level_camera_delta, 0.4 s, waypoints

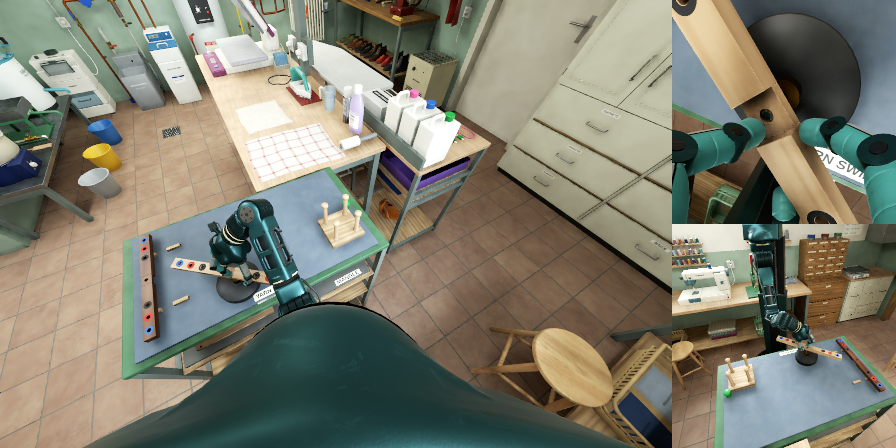R -297 632 270, -17 97 -17, 94 21 28, 46, tips 0 -24 152, 19 11 154, -42 24 153. Base. Camera 744, 0 82 57, 100 0 0

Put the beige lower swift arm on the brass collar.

R500500500497500501485t500500499i495497498m502499500 B499500500
